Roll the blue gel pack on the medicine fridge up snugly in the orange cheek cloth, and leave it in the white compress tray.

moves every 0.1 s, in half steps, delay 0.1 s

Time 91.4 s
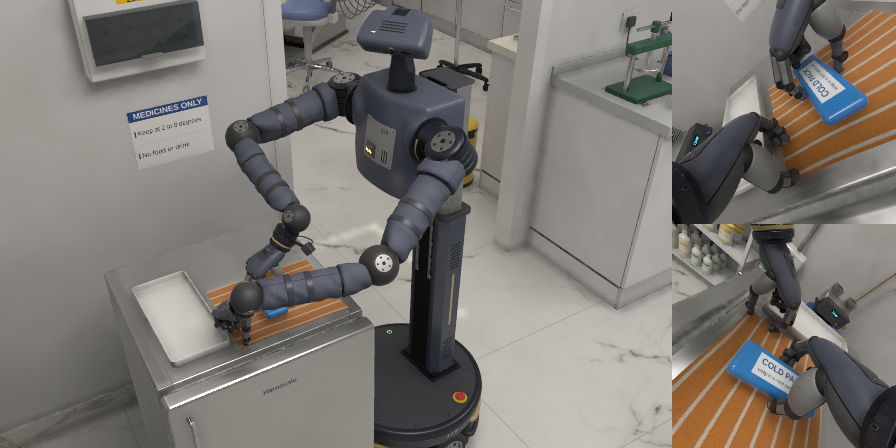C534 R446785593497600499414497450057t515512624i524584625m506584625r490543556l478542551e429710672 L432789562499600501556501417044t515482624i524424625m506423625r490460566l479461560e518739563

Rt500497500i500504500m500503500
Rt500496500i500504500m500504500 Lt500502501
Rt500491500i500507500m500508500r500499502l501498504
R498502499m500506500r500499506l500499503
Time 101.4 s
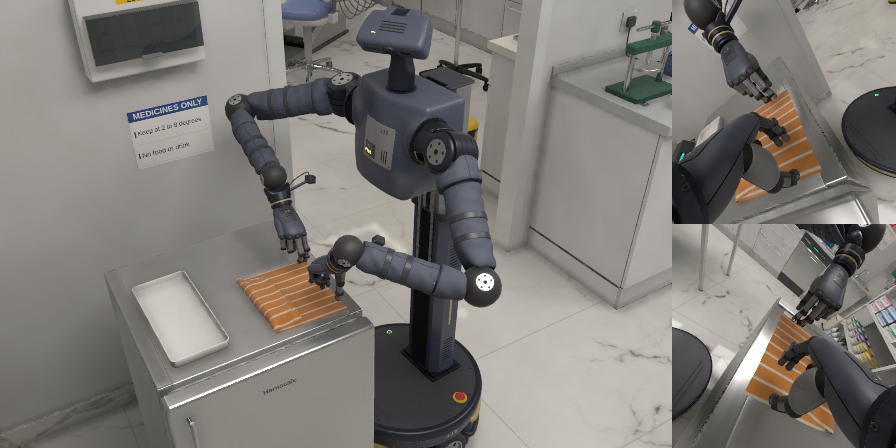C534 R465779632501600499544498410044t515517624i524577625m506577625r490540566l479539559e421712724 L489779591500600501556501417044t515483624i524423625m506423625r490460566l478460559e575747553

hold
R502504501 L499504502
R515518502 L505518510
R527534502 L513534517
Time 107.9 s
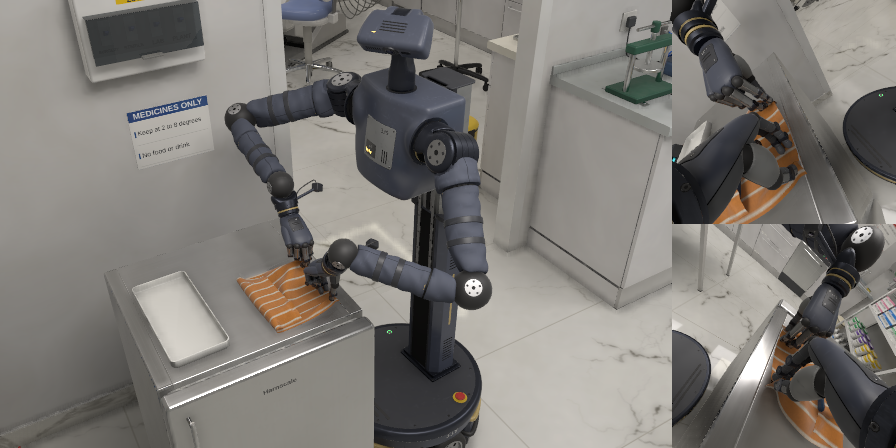C534 R470783627500600499544499410000t514538625i524547625m506550627r490543556l478542551e421717717 L486789602499600501556501417024t515476625i523436625m506438625r490460566l479461559e571754559

L495504504t500493500i500504500m500505500
L497506505t500493499i500504500m500505500
L496506507t500493499i500504500m500505500
L494506506t500492499i500504500m500505500
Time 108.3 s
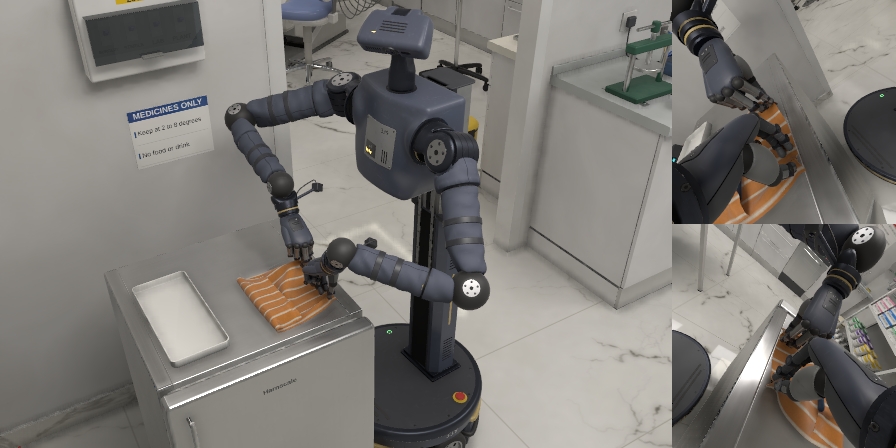C534 R470783627500600499544499410000t514538625i524547625m506550627r490543556l478542551e421716717 L485789603499600501556501417013t514471625i523441625m506445625r490460566l479461559e570755559

L495504504i500504500m500505500
L498504503t500495500i500504500m500505500
L499502502t500495500i500505500m500505500
L498494499t500495500i500505500
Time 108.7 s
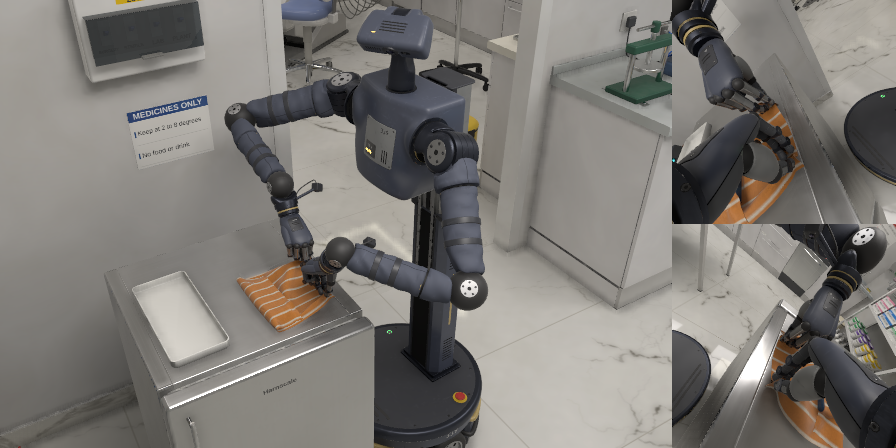C534 R470783627500600499544499410000t514538625i524547625m506550627r490543556l478542551e421717717 L484789603499600501556501417002t515465625i523446625m506451626r490460566l479461559e569755560

L496484495t500493500i500505500
L491468492t500493499i500505499
L492464490t500492500
L496476495t500492499
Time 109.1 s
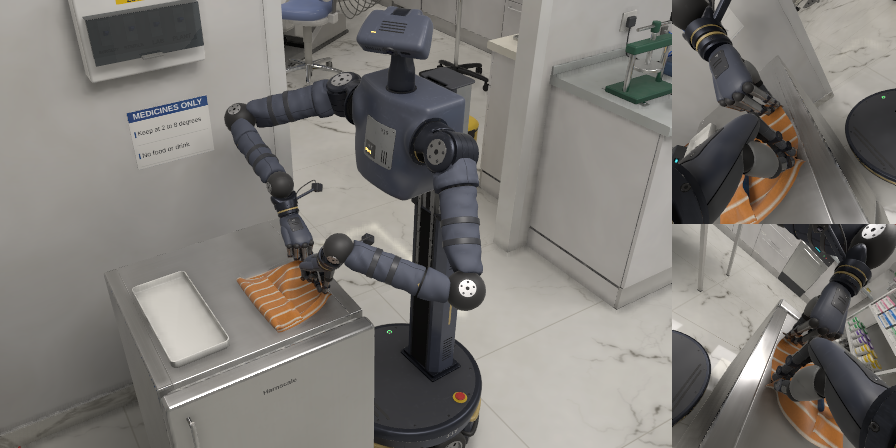C534 R470783627500600499544499410000t514538625i524547625m506550627r490543556l478542551e421717717 L483784602499600501556501417000t515462625i524451625m506452627r490460566l479461559e568754559

Lt501488496i498505499m499506497r500500499l500500499
Lt502480492i497509497m499509495r500500497l500500497
Lt503475489i496512495m498512493
Lr500500497
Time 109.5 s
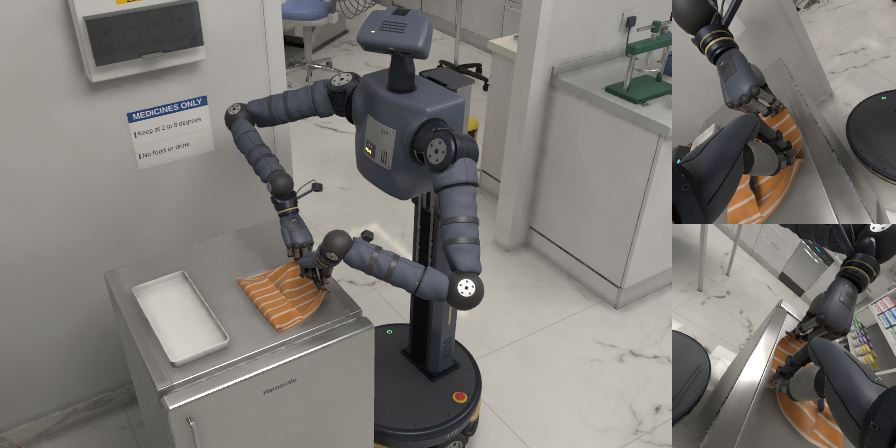C534 R470783627500600499544499410000t514538625i524547625m506550627r490543556l478542551e421716717 L482783602499600501556501417000t515459625i524451625m507453626r490460565l479460558e567754558

Lm497511493r500500497l501499498
Li496508496r500500497l501499498
Lr500500497l501499498
Lt502478490r500500497l500500498
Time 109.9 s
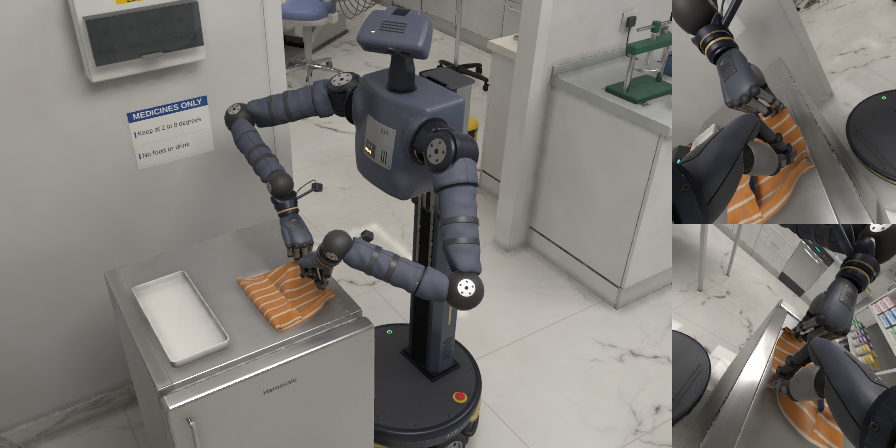C534 R470783627500600499544499410000t514538625i524547625m506550627r490543556l478542551e421716717 L482783602499600501556501417000t516458625i525454624m507453626r490460561l479460555e567754558

Lt499500500i499495501m499496500r500499499l500500499
Lt499500500r500499502l500501502
Lt499499499i499498500m499498499r500500504l500501504
Lt501490497i499504499m499504498r499499500l500500501
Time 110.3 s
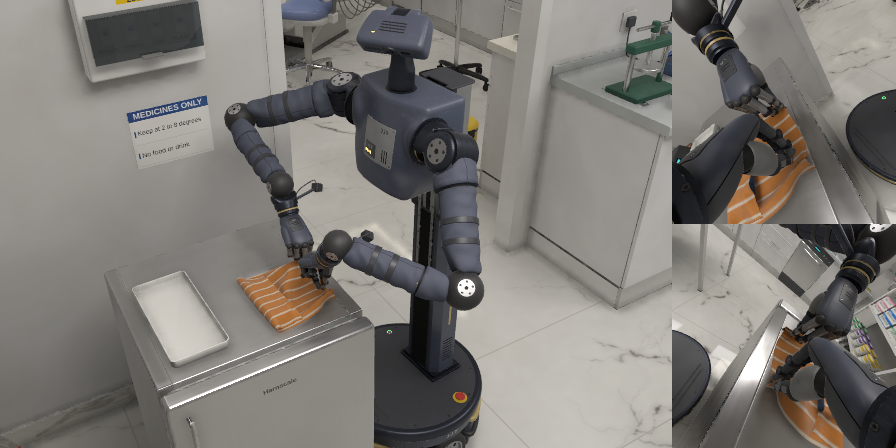C534 R470783627500600499544499410000t514538625i524547625m506550627r490543556l478542551e421716717 L482783602499600501556501417000t515458625i524449625m507450626r491459561l479460555e567754558

Lt501494498i499503499m500503498r499500497l500499498
Lt501496498i499502499m500501499r500500497
Lt500498499r500500499l500500499
Lr500500502l501501501
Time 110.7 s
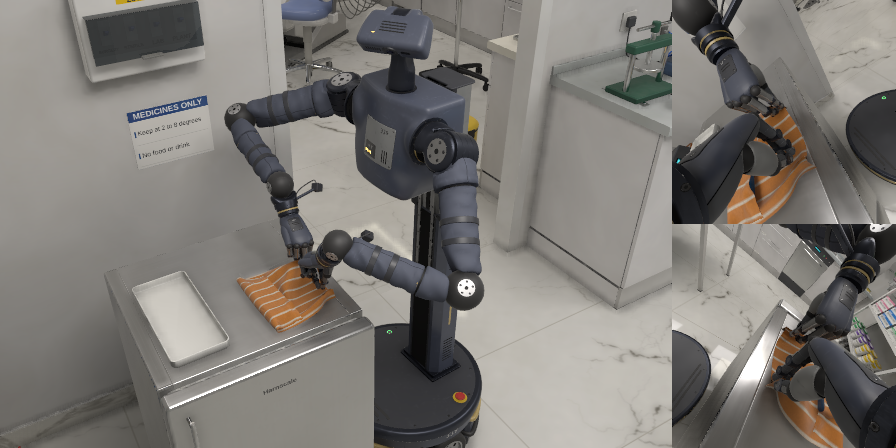C534 R470783627500600499544499410000t514538625i524547625m506550627r490543556l478542551e421716717 L482783602499600501556501417000t515457624i524449625m506450625r490459559l478459554e567754558

L501500498t501498499i500501500m499500500
L504498498t501506500i501493501m500492501l500500502
L507498497t500518500i502485501m500482501r500500504l500500502
L508498498t500523500i501481500m500482500r500500505
L508498498i500483500m500484500l500500502
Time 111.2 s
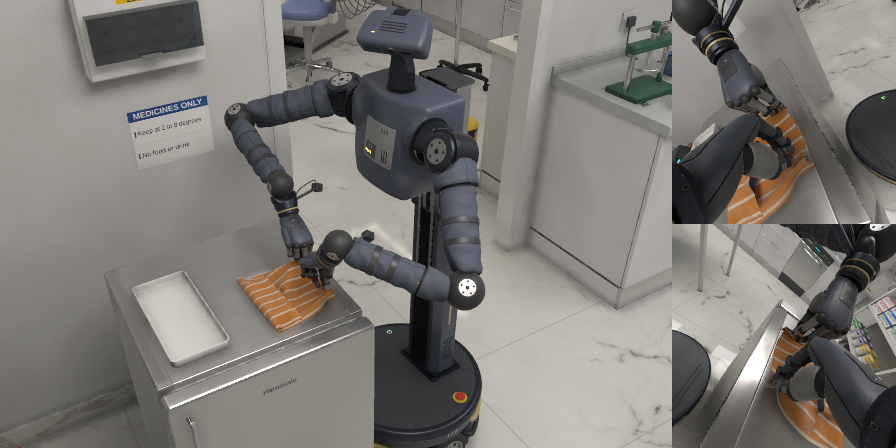C534 R470783627500600499544499410000t514538625i524547625m506550627r490543556l478542551e421716717 L483782602499600501556501417000t516459624i524446626m506446625r490459561l478460556e567753557

L508498498t500509500r500500502l500500502
L508496498i499495500
L508496498
L508498498
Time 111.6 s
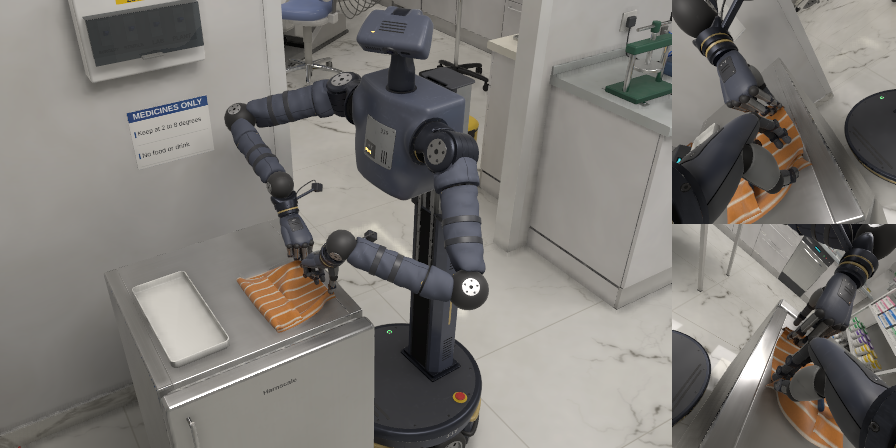C534 R470783627500600499544499410000t514538625i524547625m506550627r490543556l478542551e421716717 L485782601499600501556501417038t515480624i525427626m506427626r490459566l478460558e569752557

L507500497l501501501
L507502497
L505510499
L503520499
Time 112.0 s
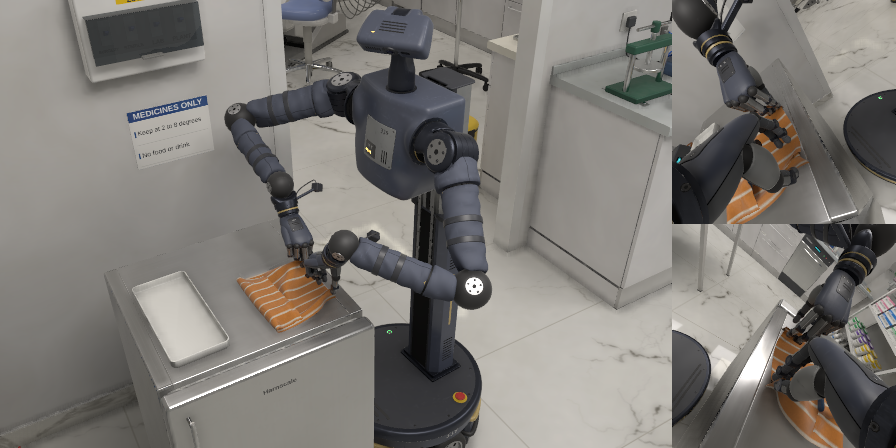C534 R470783627500600499544499410000t514538625i524547625m506550627r490543556l478542551e421716717 L486782600499600501556501417039t515480624i524426626m506426626r490460566l479461559e571752556

L501530498e509512512
L500532500t500495500i500507499m500506499
L500524500
L500514500m500506500
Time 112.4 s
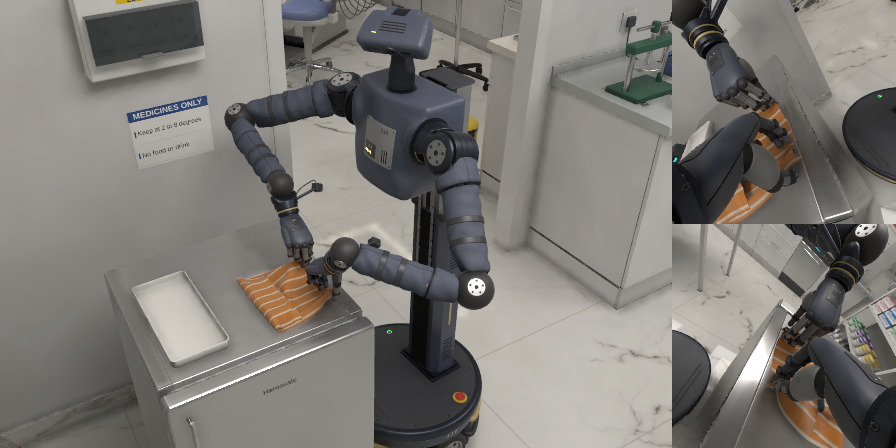C534 R470783627500600499544499410000t514538625i524547625m506550627r490543556l478542551e421717717 L487787600499600501556501417037t515479624i524427626m506427626r490460566l479461560e573754558

Lt500496500i500504500m500505500
Li500504500m500504500
Lt500496500m500505500
Lt500496500i500504500m500505500
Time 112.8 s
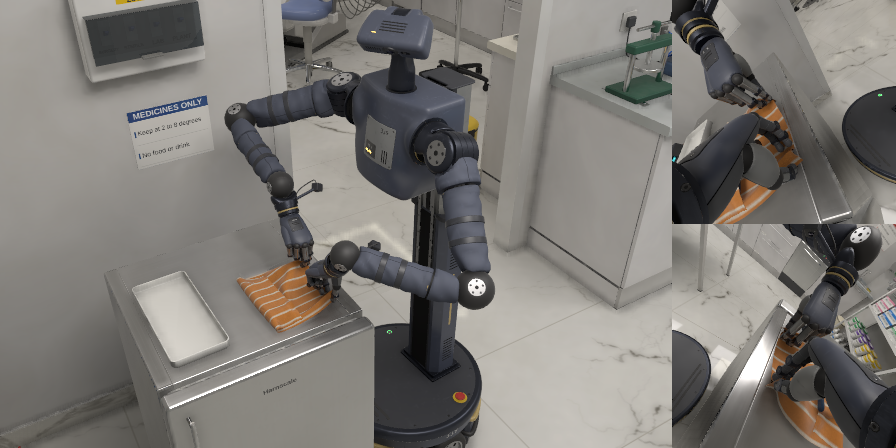C534 R470783627500600499544499410000t514538625i524547625m506550627r490543556l478542551e421716717 L487789600499600501556501417025t515474624i524435625m506435625r490460566l479461560e573754559

Lt499496500i500504500m500505500
Lt499496500m500505500
Lt500495500i500504500m500505500
Lt500495500i500504500m500505500
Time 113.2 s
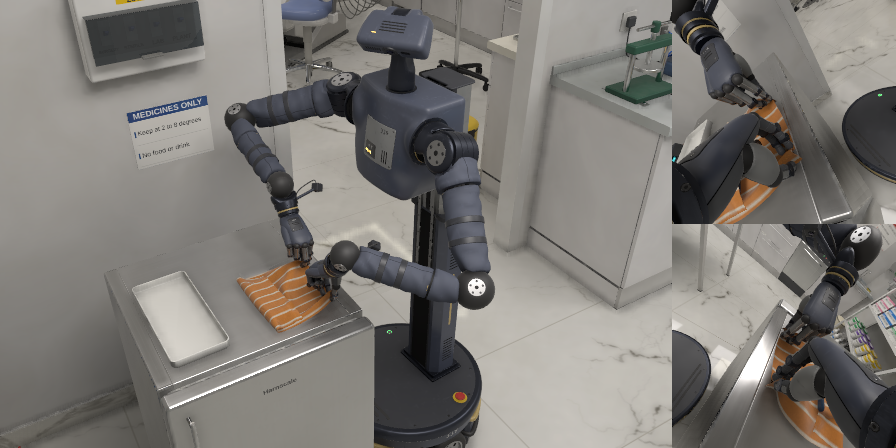C534 R470783627500600499544499410000t514538625i524547625m506550627r490543556l478542551e421717717 L487789600499600501556501417015t515470624i524439625m506441625r490460566l479461560e573754559

Lt500495500i500504500m500505500
Lt500495500i499504500m500505500
Lt500495500i499504500m500505500
Lt500495500i500505500m500505500
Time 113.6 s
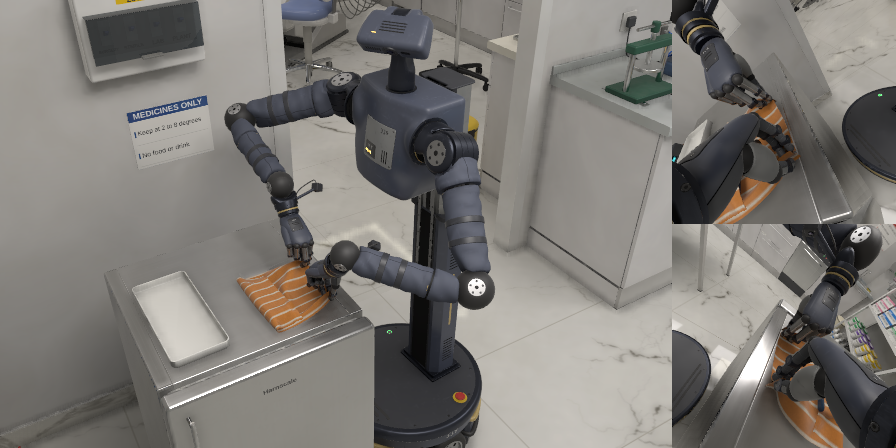C534 R470783627500600499544499410000t514538625i524547625m506550627r490543556l478542551e421717717 L487789600499600501556501417005t515465625i524444625m506447625r490460566l479461560e573754559

Lt500495500i500505500m500505500
Lt500494500i500505500
L500502500t500492499i500505499m500504499
Li499503499m500504498
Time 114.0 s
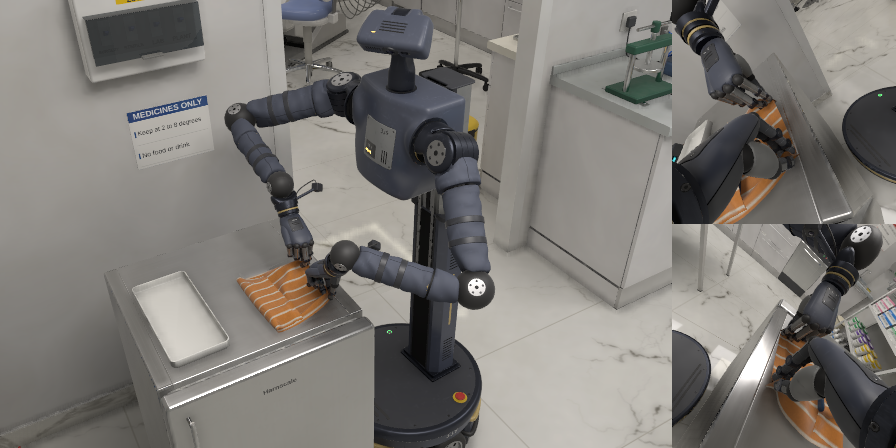C534 R470783627500600499544499410000t514538625i524547625m506550627r490543556l478542551e421717717 L487789600499600501556501417000t515463626i524448626m506450627r490460566l479461560e573754559

Lt501482493i498508497m499510495r500500498l500500498
Lt503472488i496512495m498515492r500500497
L500502500t504467484i495515493m497517490l501500497
L501496498i495513494r500500497l501499497
L499484497r500500497
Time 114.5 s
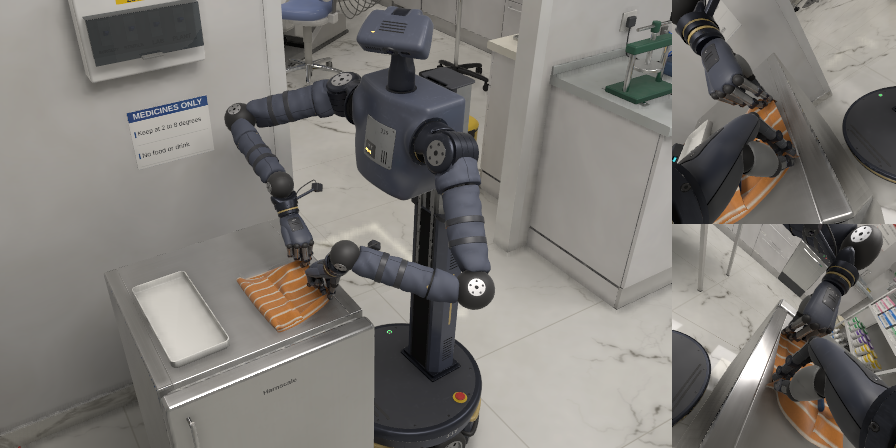C534 R470783627500600499544499410000t514538625i524547625m506550627r490543556l478542551e421717717 L486789600499600501556501417000t515461625i525452625m507450627r490460564l479461557e573754559

L496474495l500500498
L496470495r500500497l500500498
L498474496i498515493l500500498
Lr500499497l500499498
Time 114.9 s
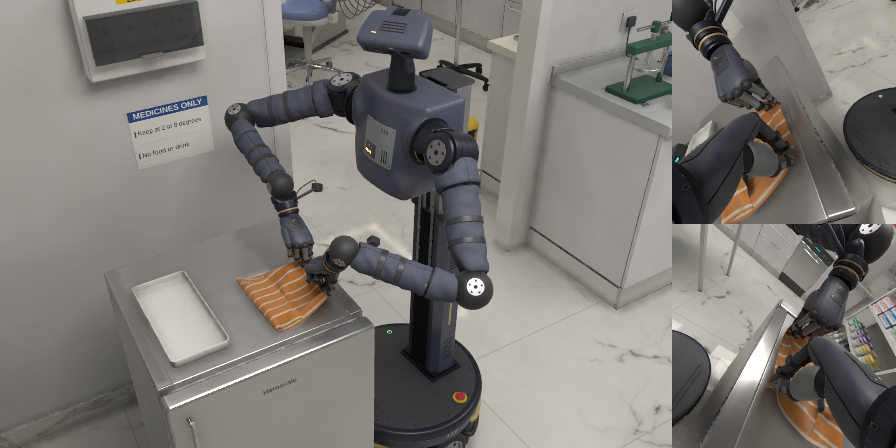C534 R470783627500600499544499410000t514538625i524547625m506550627r490543556l478542551e421717717 L486784599499600501556501417000t514461625i521450625m507451627r490460561l479461555e572753557

Lr500499497l500499498
L500500500t503469485i494511495
Lt502468485i493511495r500499498
R488478493502502497500 L488480493502498497500t502470487i494511495m497515491l500499499
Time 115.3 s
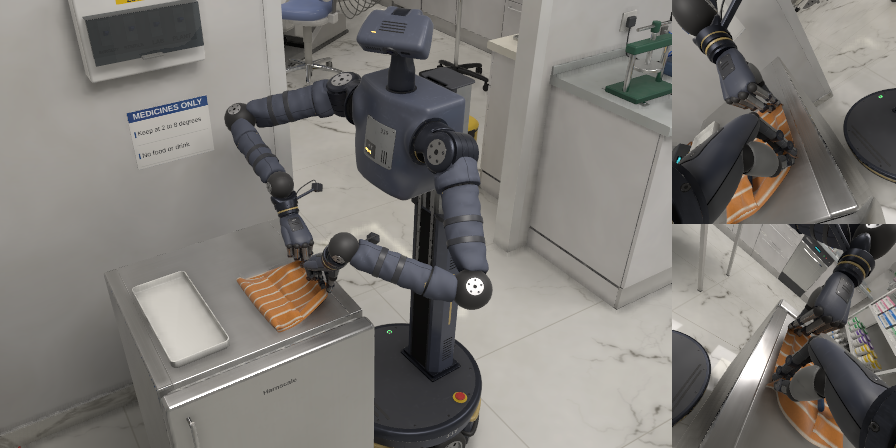C534 R470783627500600499544499410000t514538625i524547625m506550627r490543556l478542551e421717717 L486782599499600501556501417000t516460625i526452625m507451627r490459557l479459552e571752557

R454426475506508490500 L456430476506492490500t503472487r499499499
R425394457511514486500 L430400460508486484500t503472488m498514492r499499499
R417408452513518482500 L420414454510482480500t502473488
R417442452514522480500 L421446453511478478500t502474489
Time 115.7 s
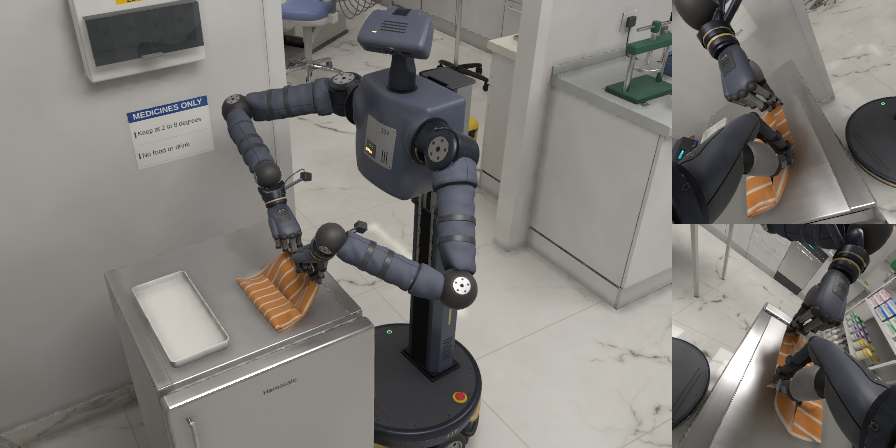C534 R461769622506600503539500408000t514538625i524547625m506550627r490543556l478542551e419708716 L478770595506600505561500420000t516460625i522449626m507451627r490458556l478458551e559749554

R415472451516526482500 L420472450508474479500i498513494m499513492r500499500
R413494450516528484500e500496453 L419494449503470479500
R412520452518532485500e502504445 L419518449502468478500t502475489
R417542455519534488500e505512445 L424540452501466475500i496512495
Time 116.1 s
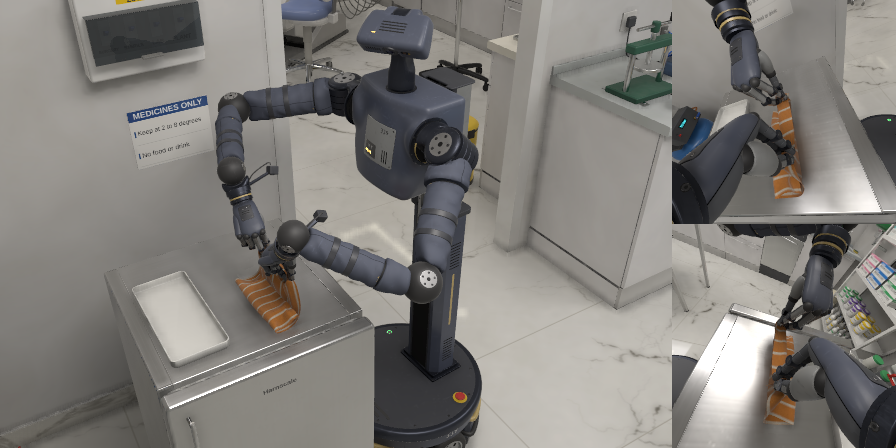C534 R443762612522597511522507403000t514539625i524547625m506550627r490543556l478542551e419705708 L461762584520597513574494433000t516459625i524450626m506451627r490457556l478458551e540743554

R429562462522536490500 L436560459498464476500
R443574470524538491500 L451572466497462475500
R462580482526540492500 L468578476495460474500t501476490
R471572487525538494500t503522491i497492497m499489494 L475568480493464477500t501478491i496511496m498512493
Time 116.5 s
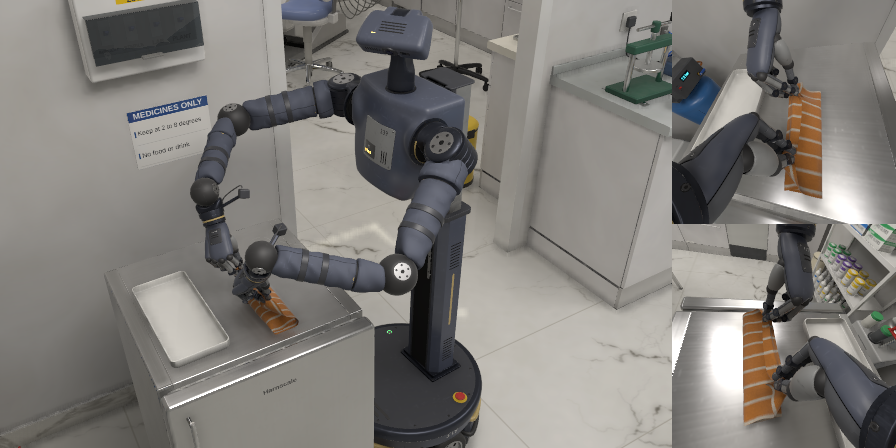C534 R428773604535592519497521402000t515539625i524547625m506550627r490543556l478542551e420709696 L447773576535591521586478454000t517459625i525449626m507451627r490457556l478458551e527741558

R465546484518528501500t501501499i502511503m501509500r500499502l501499502 L470546480490474485500t500491495i498501498m499501496r500502502l501501502
R464518483508522510500t500471501i503535504m500529501r500498506l501499503 L468518479488478497500t498508499i500488500m499487499r500501504l501502505
R473494486500522523500t500456500i501548501m501545499l501498505 L477494484479478511500t497517499i500484500m499481499r500502506
R493478491496524530500t500458499i499539498m499538498r500499504e488448512 L497478489476480521500t497520501i500483499m499480500l500501504
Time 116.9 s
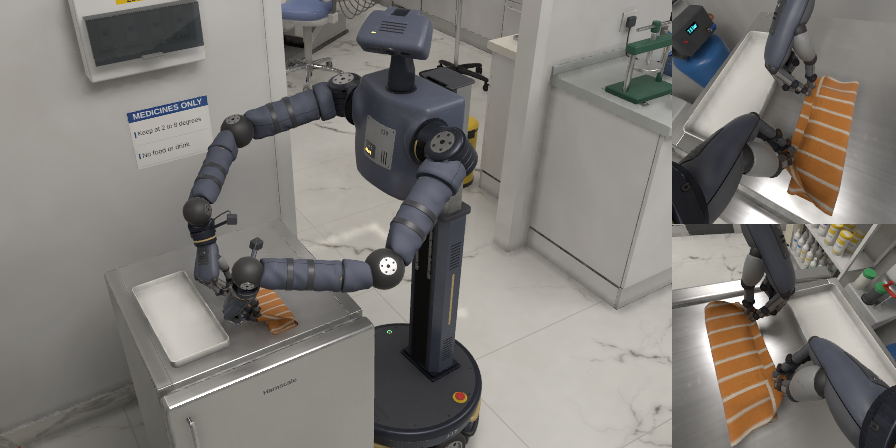C534 R421783600541589522476534409007t515537625i525558628m508559627r490542558l479541553e423712688 L440783572540588525591466476000t517458624i524446626m507448625r490458558l479460553e521740561

R519468495495526527500i497522496m499523497r500500502 L529470487482486522500t499513501i499490500m500489500r500500502
R539472493496530523500t500492498r500500502l500500502 L555470482489492519500t500505500m500497500r500500502l500500502
R550480490495534520500r500500502l500500502 L572472473490496517500r500500502
R556486489494536522500r500500502 L579472470489496519500t500499500i500501500l500500502
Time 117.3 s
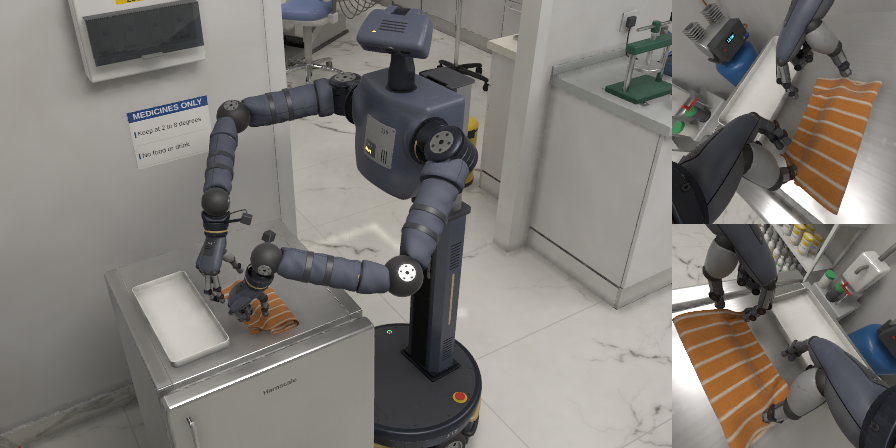C534 R423778599526596513452524415087t515496625i524598626m507598625r490541563l479540557e421701690 L444778568524596516597477490031t515476624i523430626m506430625r490459562l478461557e534743556

R557492490494536522500r500500502l500500502 L582472468489496519500r500500502
R558496488494536522500 L584472469489496519500
R557498487495536520500 L584474469490496517500l501500501
R557502487495534520500r500499501e527504437 L581478470490498517500r500501501
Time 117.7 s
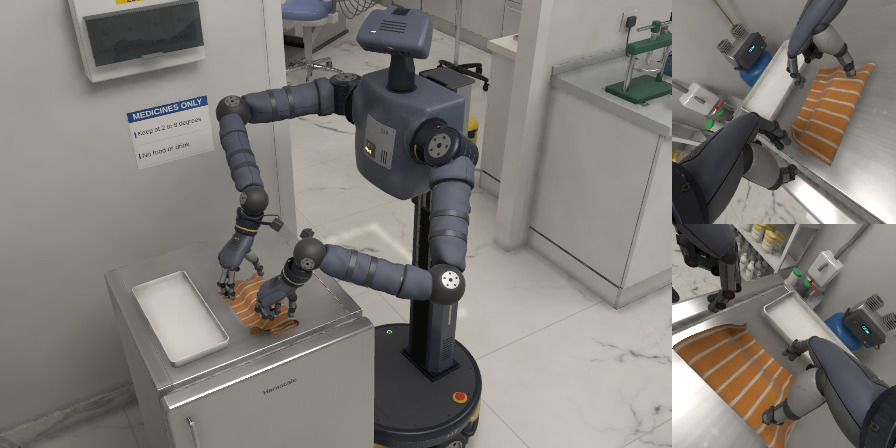C534 R435776596512599504429511430088t515495624i524599625m507598625r490541565l478540559e423697684 L461772561509599508599491495030t515476624i523431626m507431625r490459565l478461559e557743549

R552502487495532520500 L575480473491498515500
R541500490495526516500 L559482480493498512500
R521500496 L531490488
R504500500499504502500l501499500
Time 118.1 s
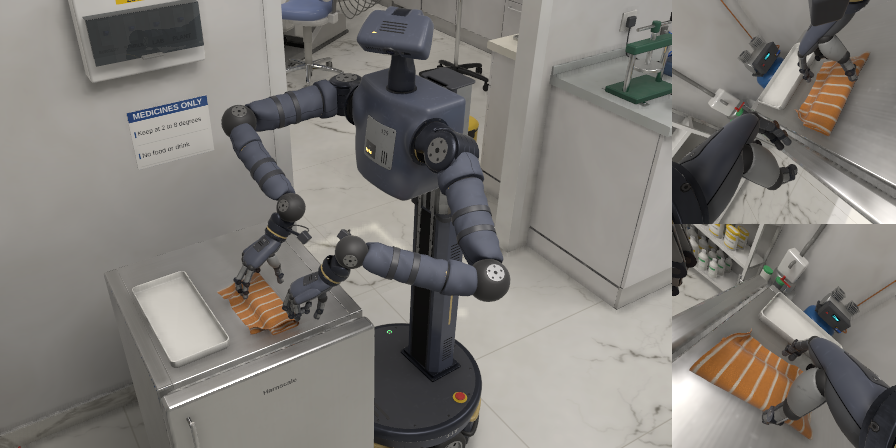C534 R444776593499600499415499447088t515495624i524599625m507598625r490540566l478540559e428699671 L475768555498600501600502497030t515475624i523431626m507431625r490460566l479461559e579737547

L496500502
hold
R500500500
hold
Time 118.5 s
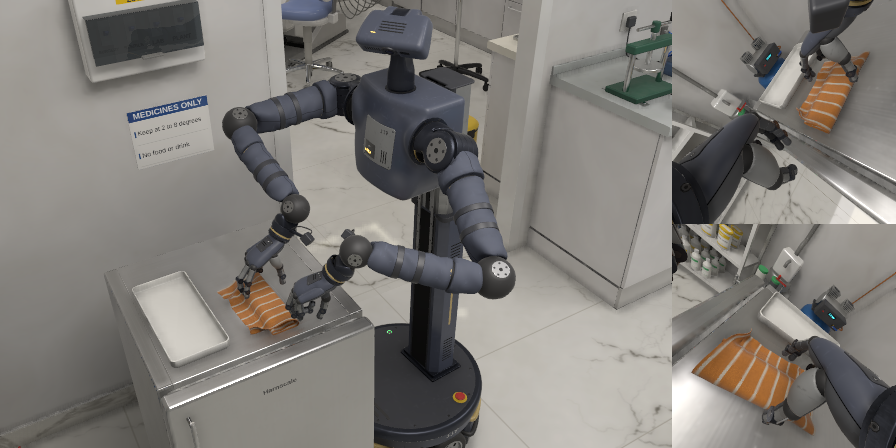C534 R446777593497600498413497450088t515495624i524599625m507598625r490540566l479539559e429699670 L477767554497600500600503497030t515475624i523431626m507431625r490460566l479461559e581736547

L503500499
hold
hold
hold
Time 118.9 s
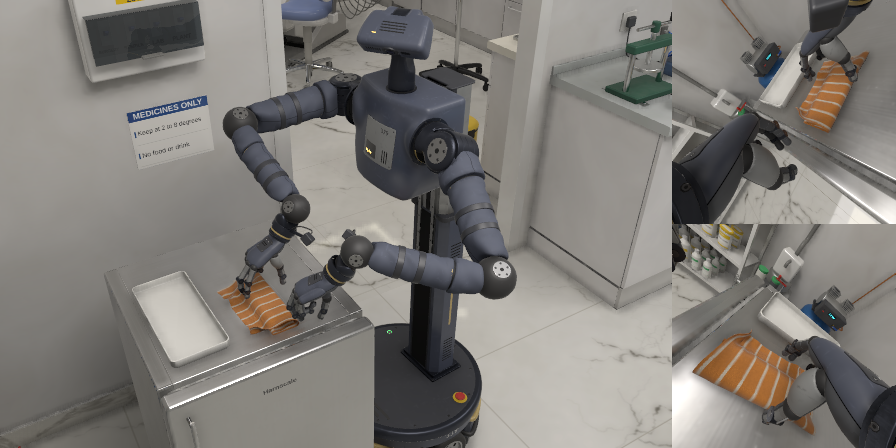C534 R446776593497600498414497450088t515495624i524599625m507598625r490540566l479539559e429699670 L478767554497600500600503497030t515475624i523431626m507431625r490460566l479461559e581736547

R500520500500498500500
R502540501500496500500
R502552501500496500500
R502550501500496500500t500505500i500495500m500496500e506524494
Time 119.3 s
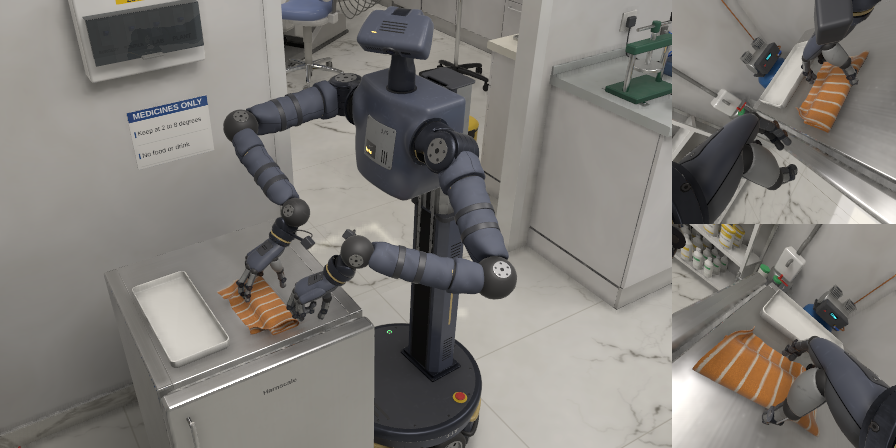C534 R446781593497600498414497449088t515495624i524599625m507598625r490540566l479539559e429702670 L478767554497600500600503497030t515475624i523431626m507431625r490460566l479461559e581736547

R502534501t500512500i500487500m500488500
R502514501500498500500t500512500
Rt500511500i500488500m500488500
Rt500502500i500499500m500497500
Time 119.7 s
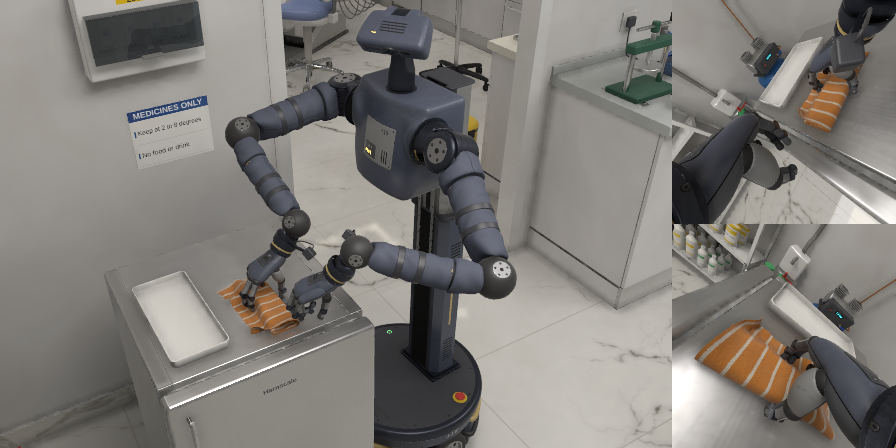C534 R446788593497600498415497447069t515505624i523588625m507589625r490540566l479539559e430706669 L478767554497600500600503497030t515475624i523431626m507431625r490460566l479461559e581736547

Rt500507500i500496500m499497500r500500499
Rt501514499i500493500m499494499r500500497l500500498
Rt501519499i499490500m499492499l501500497
Rt501519498m500491498r500500497
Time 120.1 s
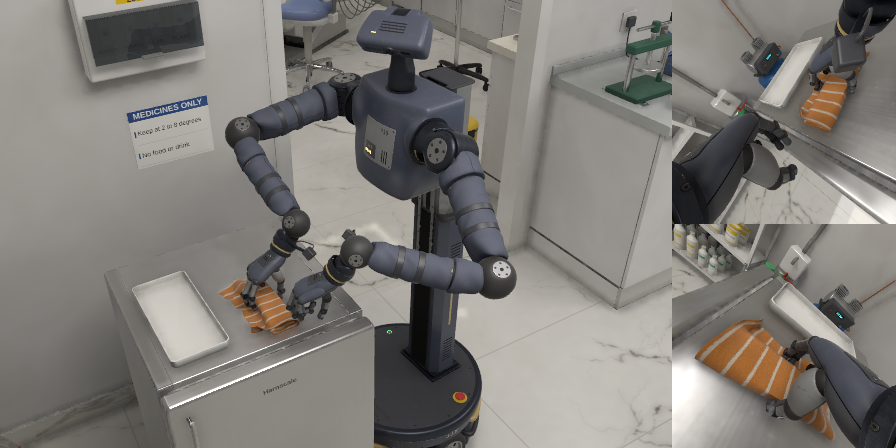C534 R446788593497600498415497447061t515508624i524585625m506585625r490540565l479539559e430706669 L478767554497600500600503497030t515475624i523431626m507431625r490460566l479461559e581736547

Ri500490499r500500497l501501497
R498494499i500490499r500500497
R497476498r500500497l500500498
R495456497r500500497l500500498
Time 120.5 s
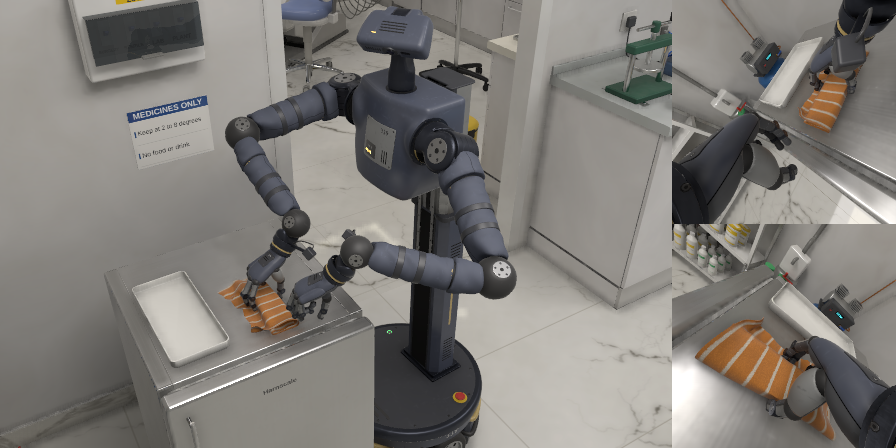C534 R446788593497600498415497447061t515508624i524584625m507584625r490540561l479540555e430705669 L478767554497600500600503497030t515475624i523431626m507431625r490460566l479461559e581736547

R495448497l500500498
R497450498r500501497l500501498
R498468499l500501498e497474501
R498488499e501486498 Le501498498
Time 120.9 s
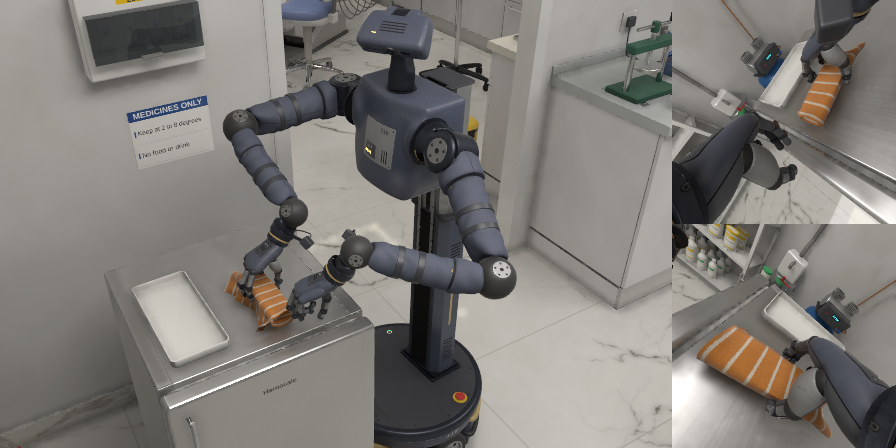C534 R445778592497600498415497447061t515508624i524584625m507584625r490540558l479540553e428700671 L478767554497600500600503497030t515475624i523431626m507431625r490460566l479461559e581736547

Rr500501499l500501499
Rl500501499
Rr499502499
hold
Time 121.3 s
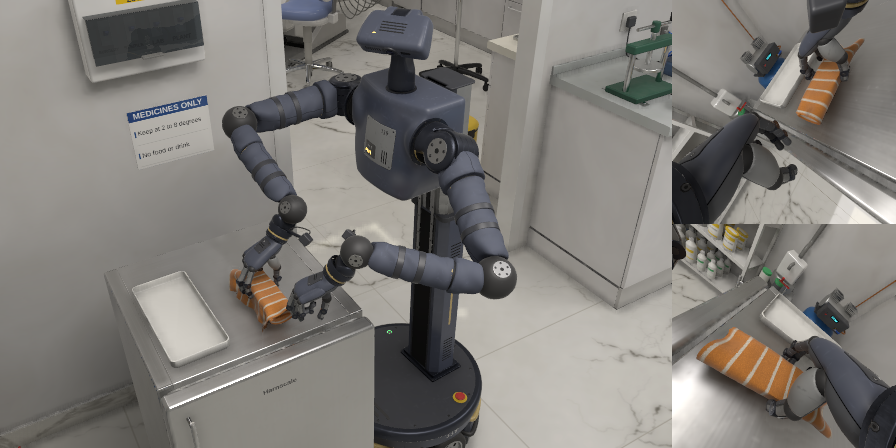C534 R445777592497600499415497447061t515508624i524584625m507584625r490541557l478541551e428699671 L478767554497600500600503497030t515475624i523431626m507431625r490460566l479461559e581736547

hold
Rr500501500
hold
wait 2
R478494498
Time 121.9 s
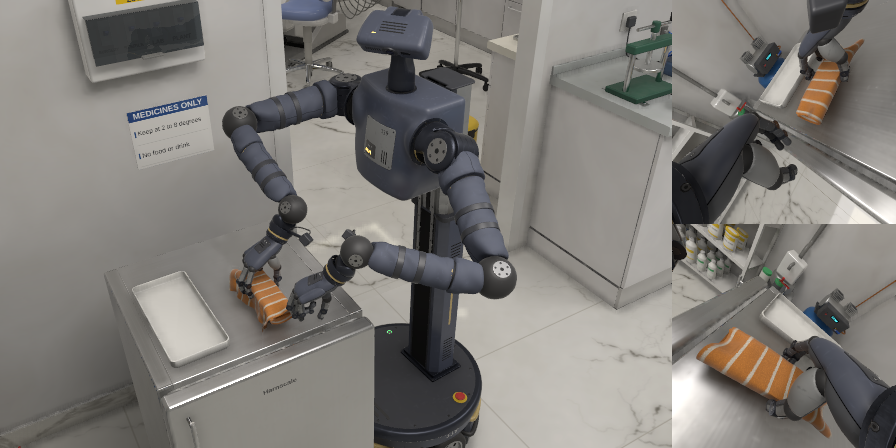C534 R445777592497600498415497447061t515508624i524584625m507584625r490543556l478541551e428699671 L478767554497600500600503497030t515475624i523431626m507431625r490460566l479461559e581736547

R449490495
R422488493
R407486491e486488527
R401486490e489488522
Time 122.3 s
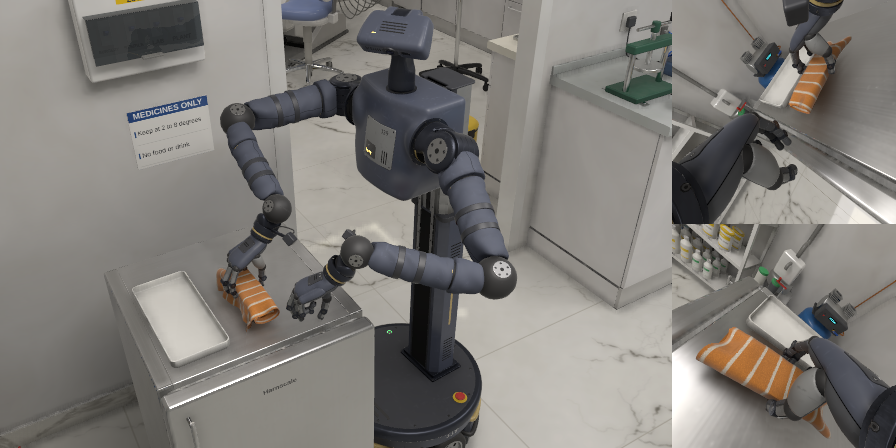C534 R432775591497600499415497447061t515508624i524584625m507584625r490543556l478541551e426698674 L478767554497600500600503497030t515475624i523431626m507431625r490460566l479461559e581736547

R402488488e493496515
R409496485e497502505
R418504481
R427514477499502502500
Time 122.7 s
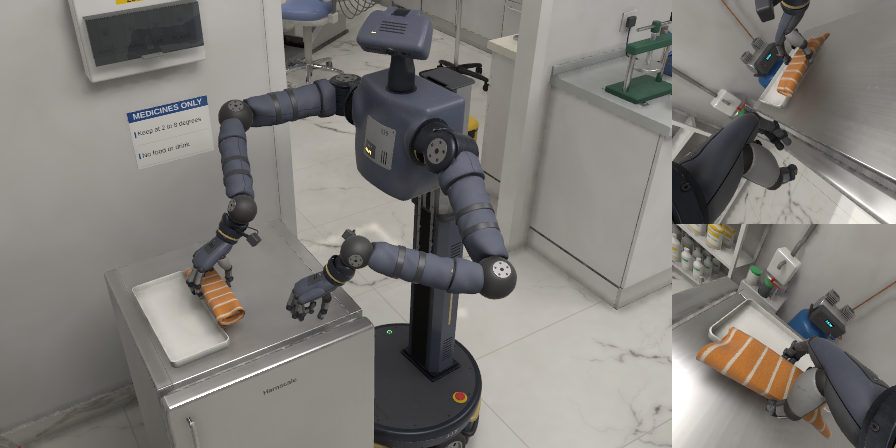C534 R412774588498600499415497447061t515508624i524584625m507584625r490543556l478541551e425697677 L478767554497600500600503497030t515475624i523431626m507431625r490460566l479461559e581736547

R434522474
R446526474
R456526476
R466528479e519524472
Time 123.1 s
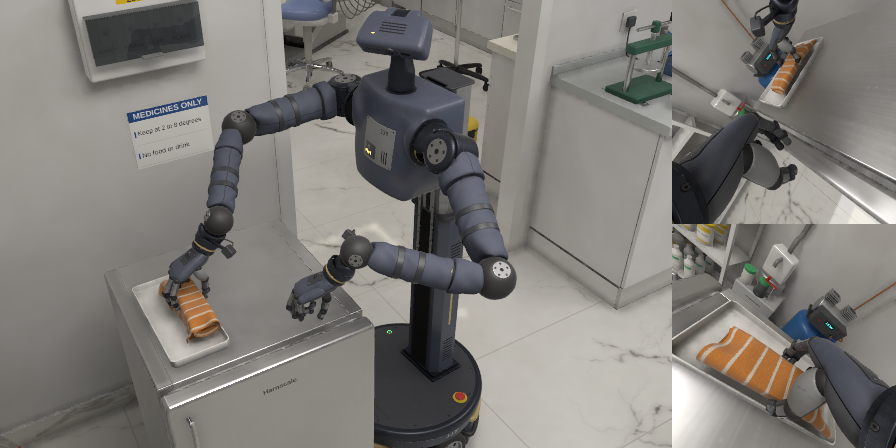C534 R398779583497600499415497448061t515508624i524584625m507584625r490543556l478541551e427703673 L478767554497600500600503497030t515475624i523431626m507431625r490460566l479461559e581736547

R471528482e520522470
R479526488t500513499i500495500m500496499r500499502l500499501
R490524494t500501500i500503500m500503500r500497504l501498506
R495514497t500493500i500509500m500509500r500498508l501498505
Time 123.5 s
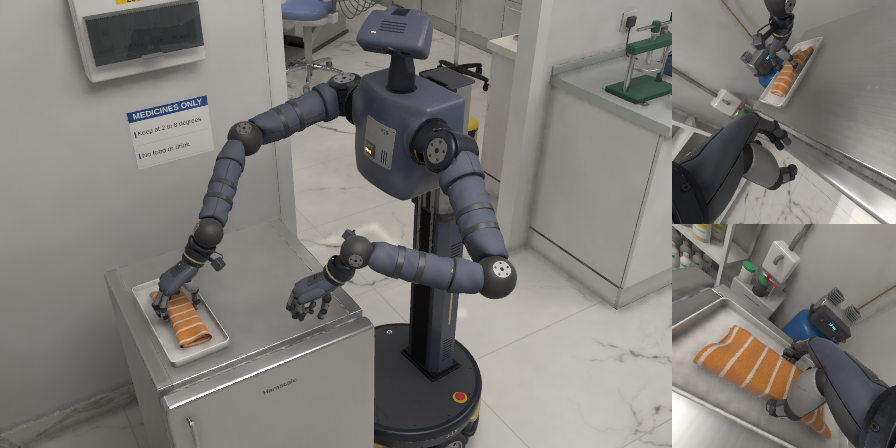C534 R393785580497600499415497448061t515508624i524584625m507584625r490543557l478541551e431708667 L478767554497600500600503497030t515475624i523431626m507431625r490460566l479461559e581736547

R498506499t500491500i500509500m500509500r500499507
R500502500500500500500t500490500i500507500r500500505l500500502
Rt500496500l500500502
Rr500500502
